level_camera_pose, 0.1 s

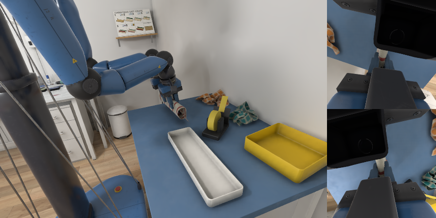R 20 322 731, 13 97 20, 92 -19 35, 19. L -13 322 818, 23 97 -6, -92 19 -34, 18. Base. Camera 397, -4 42 91, 100 10 0
R505581433513597520592481535019 L497581454523597494408519466018 B500500500

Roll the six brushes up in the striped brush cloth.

R506577433521595523590472534010 L498577455531595497410528466009
